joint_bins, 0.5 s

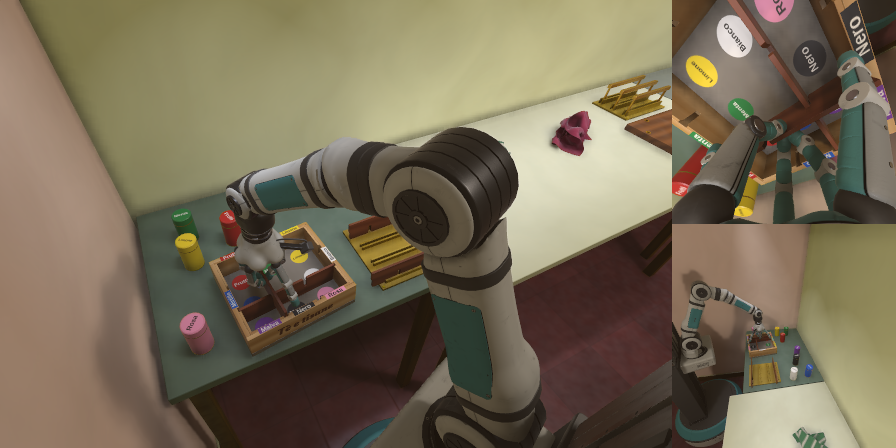R joints -3 18 109 0 51 -74, 563 24 88, 4 0 -100, 22 98 1, 2, tips 0 -8 145, 91 -30 145, 6 8 146, -6 8 146, -90 -29 145. Torso joints 520. Base. Camera 87 282 786, 49 -50 -71, -70 -71 1

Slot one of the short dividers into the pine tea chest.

130 134 123 132 132 124 2 128 105 146 128 128 128 141 146 144 115 145 144 128 128 128 128 128 128 128
